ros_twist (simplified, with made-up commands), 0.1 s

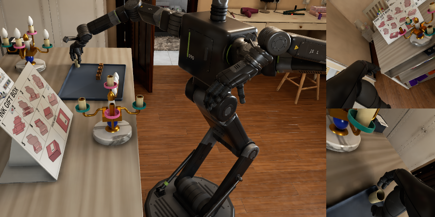R 326 -784 905, 0 0 -100, 11 -99 0, 48, tips 15 15 124, 24 78 125, 7 78 126, -10 40 66, -21 39 59. L 236 339 1183, 1 0 -100, -94 34 -1, 96, tips 15 12 123, 21 -106 124, 4 -106 125, -13 -107 122, -28 -104 102. Base. Camera 857 911 1652, -48 -70 -52, -84 54 5

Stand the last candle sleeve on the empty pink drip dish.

right_twist: {linear: {x: -0.006, y: 0.001, z: -0.004}, angular: {x: 0.01, y: 0.00, z: 0.04}}
right_gripper: {position: 0.048}
right_thumb: {thumb_x: 0.000, thumb_y: 0.000, thumb_z: 0.000}
right_index: {index_x: 0.000, index_y: 0.000, index_z: 0.000}
right_middle: {middle_x: 0.000, middle_y: 0.000, middle_z: 0.000}
right_ring: {ring_x: 0.000, ring_y: 0.000, ring_z: 0.000}
right_little: {little_x: 0.000, little_y: 0.000, little_z: 0.000}
left_twist: {linear: {x: 0.000, y: 0.000, z: 0.000}, angular: {x: 0.00, y: 0.00, z: 0.00}}
left_gripper: {position: 0.096}
left_thumb: {thumb_x: 0.000, thumb_y: 0.000, thumb_z: 0.000}
left_index: {index_x: 0.000, index_y: 0.000, index_z: 0.000}
left_middle: {middle_x: 0.000, middle_y: 0.000, middle_z: 0.000}
left_ring: {ring_x: 0.000, ring_y: 0.000, ring_z: 0.000}
left_little: {little_x: 0.000, little_y: 0.000, little_z: 0.000}
cmd_vel: {linear: {x: 0.000, y: 0.000}, angular: {z: 0.00}}
